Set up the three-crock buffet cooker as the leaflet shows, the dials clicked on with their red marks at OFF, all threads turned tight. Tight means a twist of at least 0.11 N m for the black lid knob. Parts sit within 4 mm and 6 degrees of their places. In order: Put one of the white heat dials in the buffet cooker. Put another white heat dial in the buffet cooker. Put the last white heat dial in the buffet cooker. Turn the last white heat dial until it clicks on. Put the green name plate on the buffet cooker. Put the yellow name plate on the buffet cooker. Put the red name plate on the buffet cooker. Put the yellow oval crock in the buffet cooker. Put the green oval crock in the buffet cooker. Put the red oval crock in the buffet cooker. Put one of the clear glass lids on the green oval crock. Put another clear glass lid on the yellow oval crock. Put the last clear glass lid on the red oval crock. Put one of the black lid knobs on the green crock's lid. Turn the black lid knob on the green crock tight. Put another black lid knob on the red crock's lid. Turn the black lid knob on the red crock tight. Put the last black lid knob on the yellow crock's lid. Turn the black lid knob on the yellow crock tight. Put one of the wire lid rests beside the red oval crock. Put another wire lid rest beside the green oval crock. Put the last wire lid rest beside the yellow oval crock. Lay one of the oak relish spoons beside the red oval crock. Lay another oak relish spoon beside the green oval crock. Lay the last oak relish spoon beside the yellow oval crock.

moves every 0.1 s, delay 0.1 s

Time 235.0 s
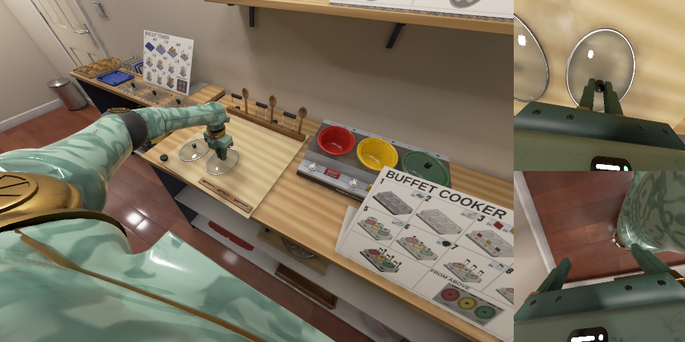C550 R577729199487597478414500551110e596605207 L465642390502600500585498448017e427563333 E530550

L494462508500486501500
L494459509500483501500
L494458510500482500500
L494458510500482500500e497479503
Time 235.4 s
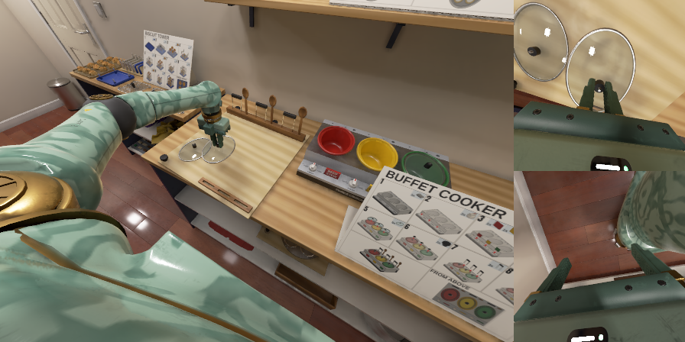C550 R577730199487597478414500551110e596605207 L463625394501600500595499469017e424556334 E530550

L494460509500483500500e498479503
L495467507500486501500
L496475505500490501500
L498486503500495500500
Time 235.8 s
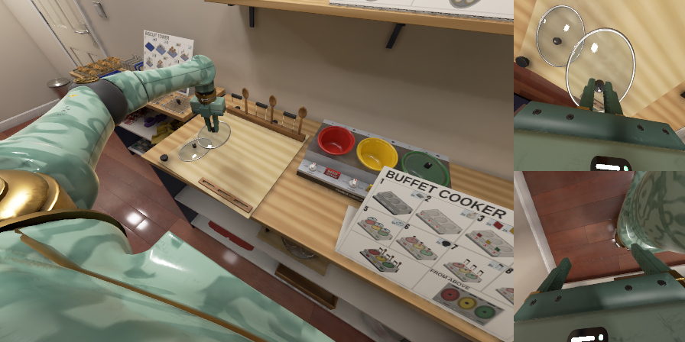C550 R577730199487597478414500551110e596605207 L461611397500600500599500490017e424548336 E530550

hold
hold
hold
B501499497
B504494488
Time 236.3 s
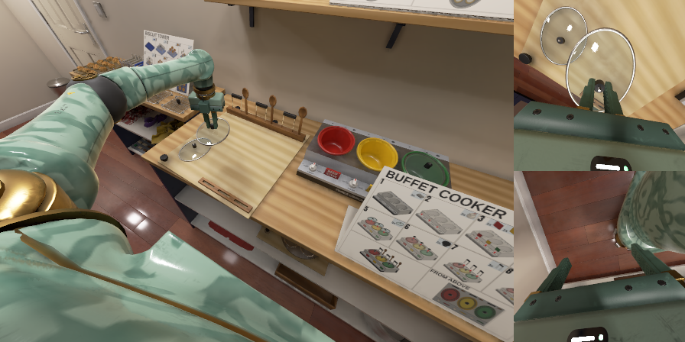C550 R577729199487597478414500551110e596605207 L460610398500600500600500491017e424548336 E530550

B508487475
B511481463
B514475451
B518470440
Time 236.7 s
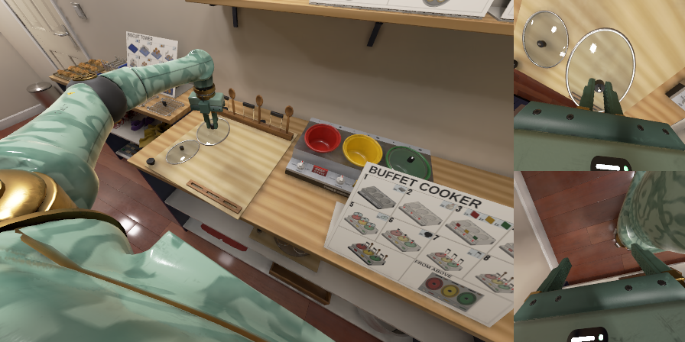C550 R577729199487597478414500551110e597605205 L461610398501600500600499491017e428548337 E530550

B520466433
B521462428
B521461426
B522461424
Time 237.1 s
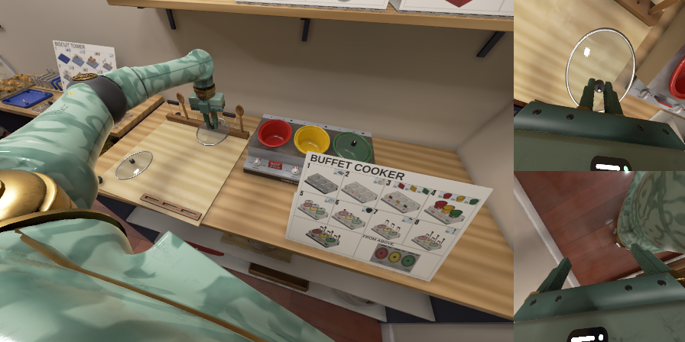C550 R577729199487597478414500551110e598605204 L461610397501600499600499491017e430548337 E530550

B521463427
B520464431
B518468438
B516473447
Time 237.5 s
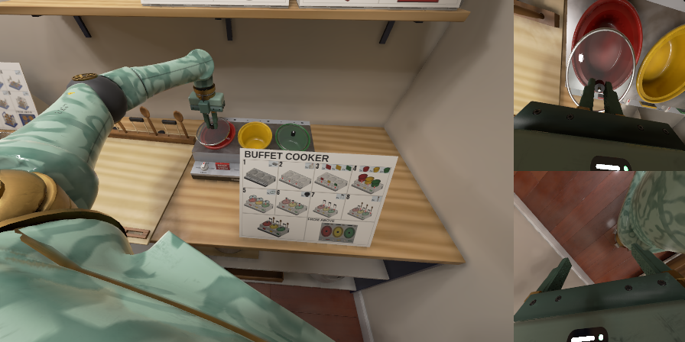C550 R577730199487597478414500551110e597605205 L460610398500600499600500491017e428548337 E530550

B513479458
B509485470
B505492483
hold
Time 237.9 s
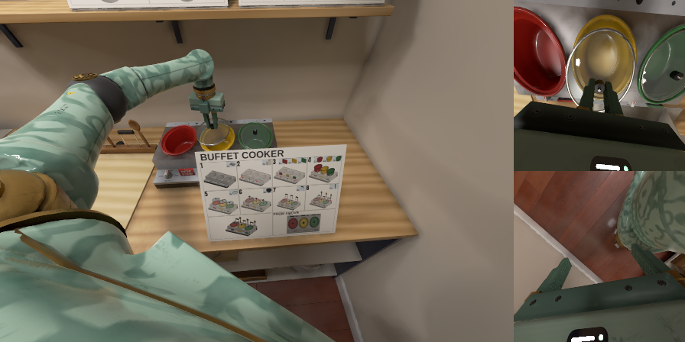C550 R576730199487597478414500551110e595605207 L460610398500600500600500491017e424548336 E530550

hold
hold
hold
hold
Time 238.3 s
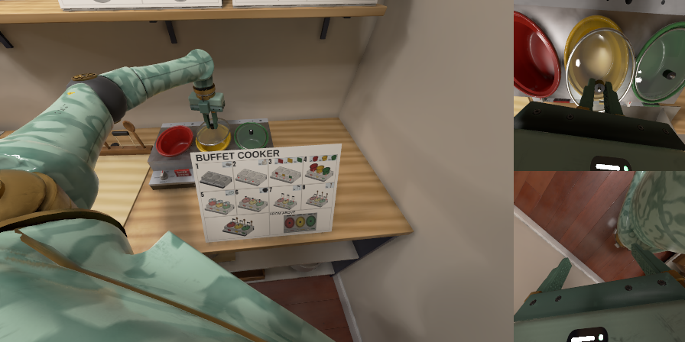C550 R577729199487597478414500551110e596605207 L461610398501600500600499491017e424548335 E530550

L498501501500496500500
L496504504500493500500
L495506505500491500500
L496506505501490501500
